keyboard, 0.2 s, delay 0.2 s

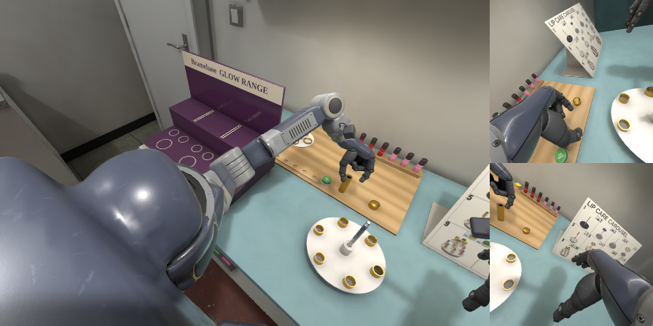R 418 411 111, 0 100 0, 77 0 63, 96, tips 15 -12 123, 21 106 124, 4 106 125, -13 107 122, -28 104 102. L 326 484 407, -2 94 -34, -100 0 4, 24, tips 15 -19 124, 15 -74 125, 6 -43 74, -10 -40 65, -22 -39 59. Base. Head 51 46. Camera 606, 0 72 70, 100 0 0

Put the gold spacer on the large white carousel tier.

L> d3 w10 q1
